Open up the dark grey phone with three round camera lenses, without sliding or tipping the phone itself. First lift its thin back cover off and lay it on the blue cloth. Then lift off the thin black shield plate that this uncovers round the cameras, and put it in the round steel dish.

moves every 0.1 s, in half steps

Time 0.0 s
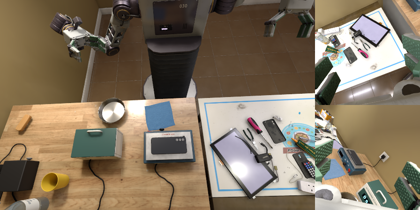C565 R426626371572507431437463431112e408707460 L618620373494574432401502511112e656622496

R499498503 L499498503
L493496498498502501500
L485496493497508503500
L472494482494516506500
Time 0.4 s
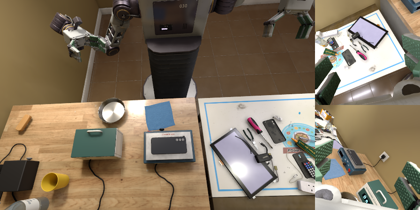C565 R425626371572507431437463431112e408707460 L616620372490572432401500515112e656622495

L457492471492522507500
L447492464489526510500
L441490462487530511500
L440484462483530512500
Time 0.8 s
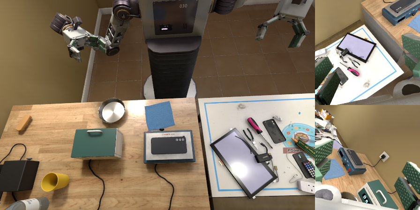C565 R425627370572507431437463431112e408707460 L606619365473566430406496533112e661624487

L438482465484528514500
L436482466483528517500
L436480466483528517500
L436478466481526518500
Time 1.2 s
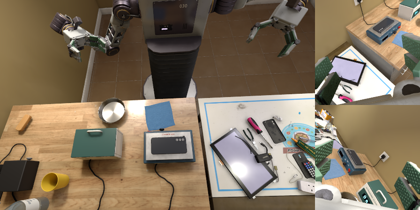C565 R425626371572507430437463431112e408707460 L590615355448552432417490555112e664625477

L437476468479524518500
R505500496500498500500 L437474468480522520500
R515504488502496499500 L439472467480522520500
R528512471504492501500 L440472464478520523500
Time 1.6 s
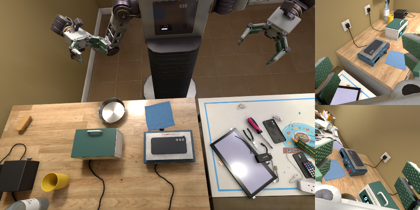C565 R428628368573508432439464430112e407707459 L576610347431533436430488570112e667626466

R543520455507488502496 L442474464477516525500
R556526443509484501500 L443474459477512525500
R562530437511482502500 L443474455478508527500
R562530435511482502500 L446476451479504529500
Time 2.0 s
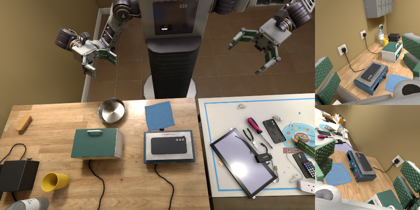C565 R438633357580513441447468421108e401703454 L565606339422512439438487577112e668627452

R562530435511482502500 L449482446479500529500
R560528438511482500500 L453492441481494528500
R558528438511484500500 L455502435484488527500
R554526444509486501497 L461510440489486523500
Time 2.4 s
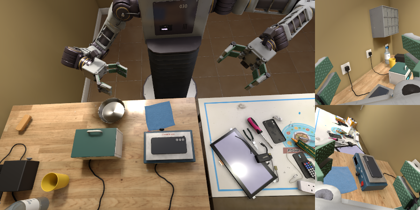C565 R453641340588519456460476411108e394697442 L553605324425485436438484577112e666630435

R544520456507488502500 L470514453493484517500
R535514468505490502500 L478520463498484511500
R530510472504492501500 L481522466499486509500
R538514463506490500500 L477532461500484506500
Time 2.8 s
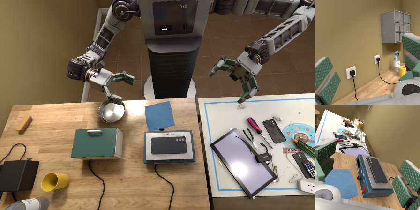C565 R461645332591521464468480407105e392694433 L548610314434477428431480570112e663628423

R551522447509486501500 L471552449502476506500
R560528436510482503497e528488413 L465568445505472502500
R565530432511482502500e541490407 L464582449510470498500
R565528434511482500500 L465586462514472493500
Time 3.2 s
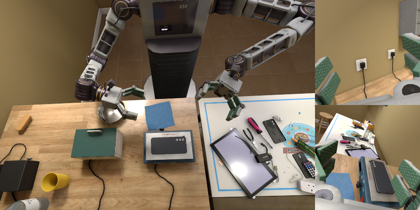C565 R474652317594525478481488403102e397691415 L541626303450481416419476553112e656627408

R564528436510482503500 L464590472515474488500
R564528436510482503500 L465592481516474486500
R565528434511484502500 L466596489519476482500
R563528433511484500500 L467594497518480479500
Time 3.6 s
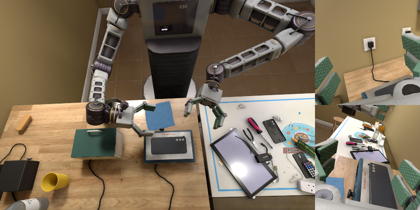C565 R488659302596527494495496400102e409687397 L533647298465498406408481535112e645628394

R555530433507486502497 L469592503519482476500
R544532435505492502500 L470590511519484476500e446498450
R533532439503496501500e560470448 L472582517519486476500
R520528448 L476566517515488477500
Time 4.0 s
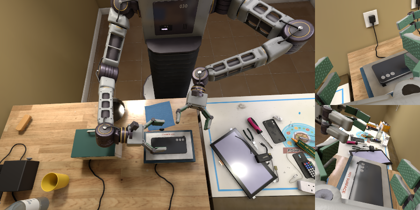C565 R496667288596527502502500400099e422679383 L527666300477516404403495522112e635628383

R512524464 L482550515511492483500
R507506478 L491522510505496492500
L498508507503498497500
hold
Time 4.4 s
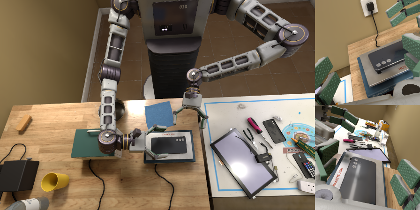C565 R498669284596527502502500400099e426677380 L525672302481521404402500519112e630630380

hold
R499498503
hold
hold
R499494504 L499494503
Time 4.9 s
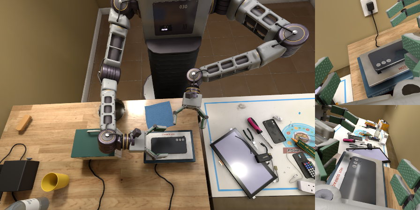C565 R497670283596528501501500400099e426677380 L525672302481521404402500519112e630630380

hold
hold
L501496502
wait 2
R501496504e494488494
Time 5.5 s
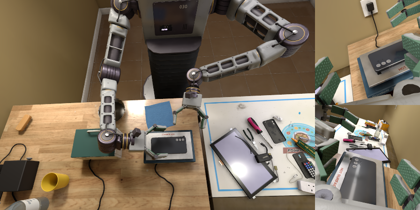C565 R497669284596528501501500400099e426678380 L525671302481521404402500519112e630629380

Re480480492
Re476474492
R499498504e478474491
R501498504500500500500e478472493
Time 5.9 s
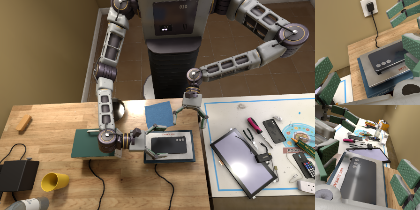C565 R497669284596528501501500400099e420673380 L525671302481521404402500519112e630629380

Re480472492
Re484472491
Re484470491
R499498503e485470493
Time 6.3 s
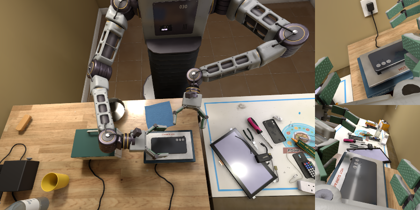C565 R497669284596528501501500400099e414668379 L525671302481521404402500519112e630629380

Re488472491
Re488470491
Re490470491
R501496504e492470490
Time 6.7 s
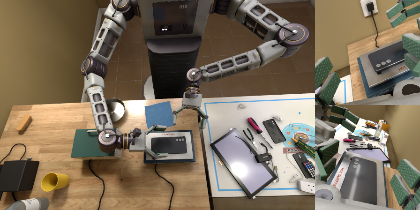C565 R497669284596528501501499400099e410662379 L525671302481521404402500519112e630629380

Re495474491
hold
hold
L501498502500500500460
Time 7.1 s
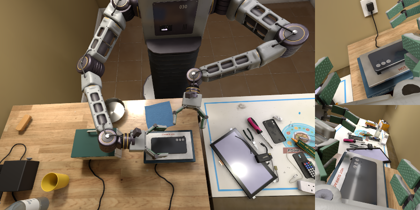C565 R497669284596528501501499400099e408658378 L525671302481521404402500519112e630630380

L501498502500500500460
L499502503500500500460
L497504503500500500460
R505500502 L497504503500500500460
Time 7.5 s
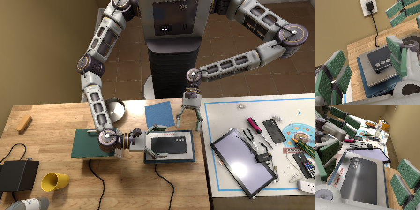C565 R497669284596528501501499400099e408658378 L525672302481521404402500519074e629630380

R511504502501500502496 L496504501500500500460
R520508503 L496504501500500500460
R529512502500500500494 L497506503500500500471
R533516503 L499506503
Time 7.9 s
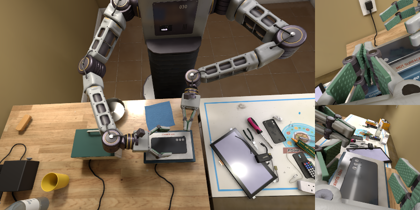C565 R500671284596528501501500400093e410659378 L524673302481521404402500519001e628631379

R535518502500502500500 L498506501
R532518501 L497508499
R530516502 L494510496
R524516502 L495514491
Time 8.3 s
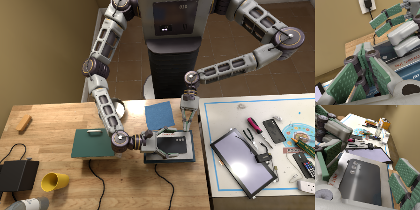C565 R508676283596528501501500400093e414661376 L523676301481521404402500519000e627632378

R520516503 L494516489e488502491
R514514503 L495516491
R508512504 L498512494
R503506503 L499506496
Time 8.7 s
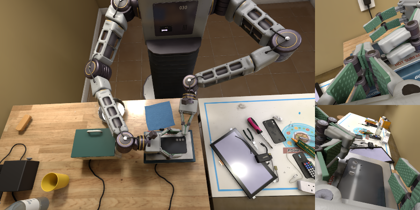C565 R511680283596528501501500400093e416663376 L522680298481521404402500519000e625633377

R501504504 L500504500
L501502502
hold
hold
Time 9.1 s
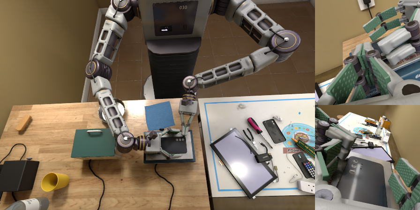C565 R512681283596528501501500400093e416664376 L521681298481521404402500519000e624634377

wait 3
R501496504
hold
hold
R503500501 L500498500
R503504501 L499500498
R503504501 L501504497
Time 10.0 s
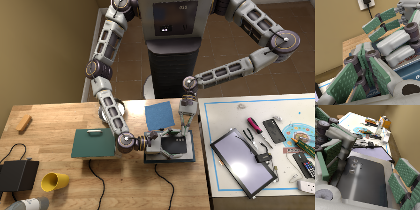C565 R512682283596528501501500400093e417664376 L521682297481521404402500519000e624634376

L502506499
L501510502
R501498502499500498467 L501512502
L501516502
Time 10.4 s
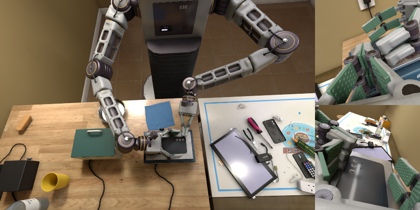C565 R512682283596528500501500400086e417664376 L521683297481520404402500519000e624635376

R501498502 L501520502
hold
hold
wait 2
R501498504503500497500
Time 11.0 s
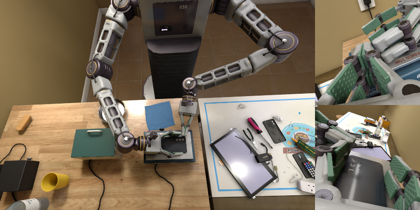C565 R512682283596528500500499400076e417664376 L521683297481519404402500519000e624636376

R501494504
R501492502504498494500
R501490502
R501488502505498492500
R501486502
R501482502
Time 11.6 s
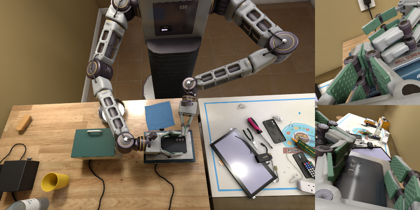C565 R512682283596527500500500400076e417665376 L521683297481519404402500519000e624636376

R501480502504500494500
R501484504
R502496506
hold
R502498506
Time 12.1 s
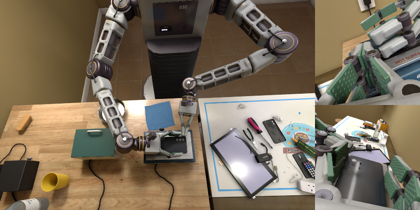C565 R512679282597525499499501400076e417664376 L521683297481518404402500519000e624636376

hold
hold
L500512500
L500504500
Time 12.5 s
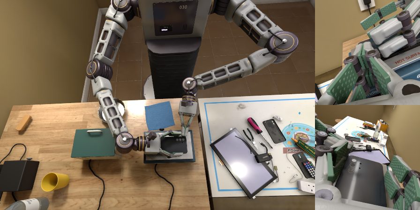C565 R512679282597524499499501400076e417664376 L521683297481519404402500519000e624636376

L501496502
L501490502502502499505
R502496506 L504486505
R500494506e509490495 L508482510500500500510
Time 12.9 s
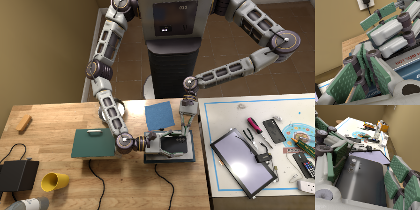C565 R512678282597524501500502400076e417664376 L522681298480521404402500520005e625634377

R496488508 L516480515506498500515
R490482512 L526476518510496498515
R485486523501506504500 L536474517518494498500
R480486533502512506500 L540468511522494496511
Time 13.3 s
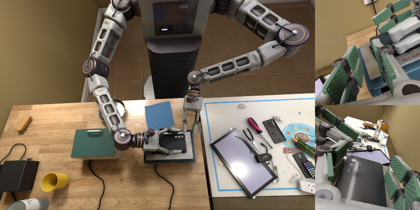C565 R510676286597526498497502400076e413663378 L528676301484531406401500517029e630629380

R479490542501518508500 L539470509524494496500
R483494547502522510500 L537472508522494496500
R486498550502526512500 L528478507518496498500
R487500552503528514500 L519484506513498500510
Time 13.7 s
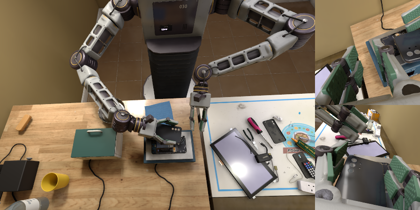C565 R506675295592534480478502402076e397660388 L535672302488545412401500514032e635623384

R487500552504530516500 L509490501508496499500
R491500550504528516500e449440529 L497498497506496500500
R490500548502526512500e458434524 L489502493506498500509
R488498543503522508500e468448522 L486502490506498500500
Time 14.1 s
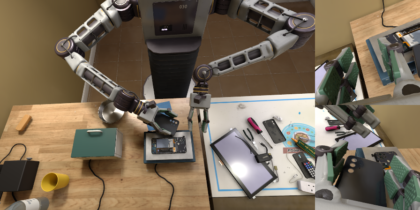C565 R503675306582542462458501409076e384647396 L534672301490550414401499512049e634621384

R490498542501518504500e474458522 L483502487506496500500
R492498541501516504500e478462521 L481504488508496499500
R492500541499516503500e480474522 L481504490508496499509
R491502539497514499500e485492523 L483502489509496501500
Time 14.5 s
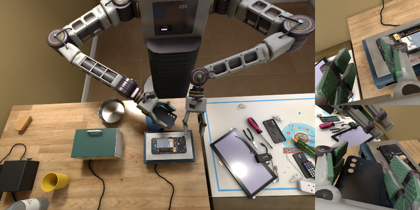C565 R501675314576543452447499415076e378639402 L530673298492555417400499509058e628620380

R493506541499512496500e484514527 L481504490509496501500
R495506540499510496500e488524526 L483502489506496500500
R495512534496510495500 L481504488508496499510
R496526525493508492500 L476506485511496500500
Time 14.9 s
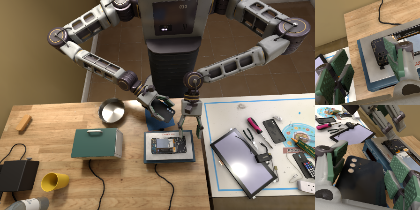C565 R500678322574539445441500420076e375643408 L525675294495561421400499505068e622620376

R498540518492506490500 L472506482513494502507e456496478
R499550509492504490500e503544514 L472506482513494502500
R501552502492502490500e507544508 L472504482511494500500
R502552499492502490500e511548507 L475506484511496500500
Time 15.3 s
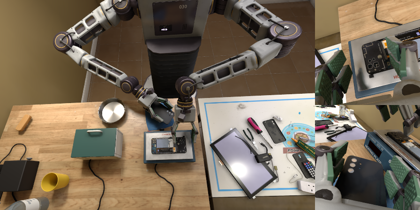C565 R499690323575531442439500421076e375652413 L519677290498568427400498501073e613620372

R502542499495500493500e512550510 L481504490509496501500
R502526499496500495500e510542511 L489500493506498500500
R503512501e506522504
Re504508499
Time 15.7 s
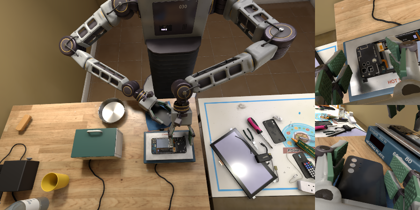C565 R499696322576527441439500421076e376661415 L516678288500571430400499499073e608620370

hold
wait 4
R503496503 L503498503
hold
hold
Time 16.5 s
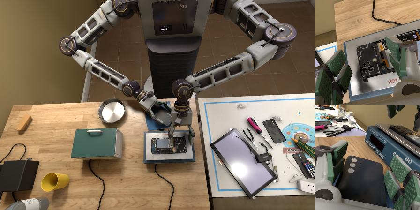C565 R499696322576527441439500421076e376661415 L517678288499571429400499499073e608620370

hold
R503502501
R503506501
R503510501
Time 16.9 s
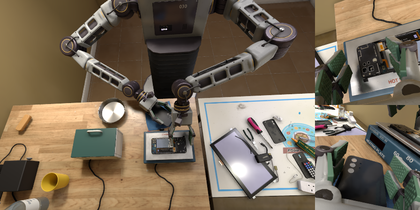C565 R499697322576527441439500421076e377661415 L517678288499571429400499499073e608620370

R503512501
R503510501
R503506501
R503502503e504514501
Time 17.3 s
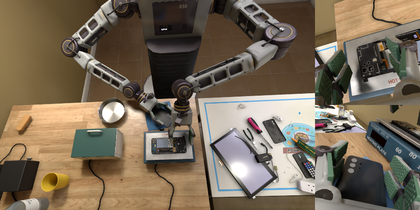C565 R499699322576527441439500421076e377663415 L517678288499571429400499499073e608620370

R503498503498500501517e504512501
R501498504e504506499
Re503500497
hold
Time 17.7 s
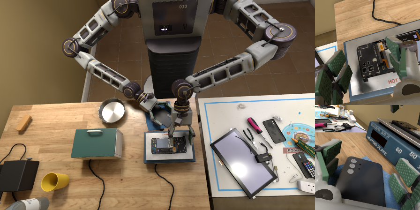C565 R499699322576527441439499421093e378665416 L517678288499571429400499499073e608620370

hold
hold
R503490501
R503478501500502500485
R501462502503502501500
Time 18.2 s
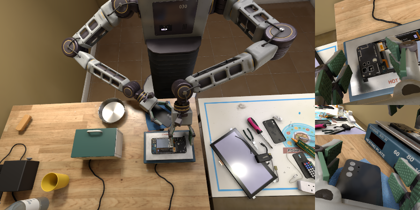C565 R499697322576527440438499421091e377664416 L517678288499571429400499499073e608620370

R501446497506502504468e496472482
R503432490510506511500e499470475
R503426484516508515479e505468466
R501422478520510520500e513464453
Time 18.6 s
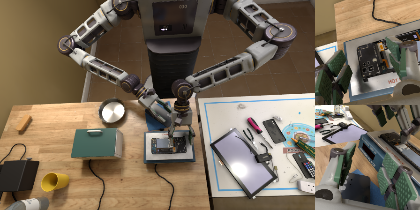C565 R499682318570539440434502425046e377658412 L517677288499571429400499499073e608620370

R501432472523512522482e522468443
R502452463525514523500e532478435
R499470451525514523484e544482429
R499486445523514522500e551484428 L503496501
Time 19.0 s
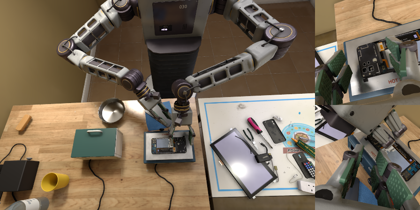C565 R499673309556560443426504433021e383652399 L517678288499571429400499499073e608620370

R500492442523514522485
R500496442523514523500
R500496442523514523486
R498494435523514522500
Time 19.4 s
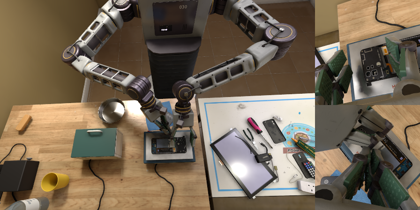C565 R498674298539579453420503440000e395648385 L518677286501570429400498496071e608620370

R497492429518516521500 L492502520500504500500
R497496429512516517500
R504512447511512513500 L493500515499506498492
R502526465506508506500 L496500508
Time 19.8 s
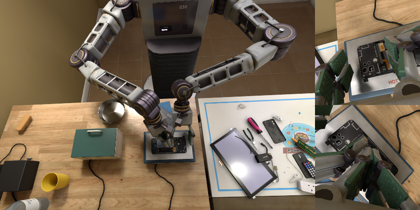C565 R498675285526588460415501447000e409644374 L517678288500571430400498498064e608620370

R501532478501504504500 L501500504499504498494
R500528489 L502502506
R501520496 L502504506500500500500
R500518500 L502504506
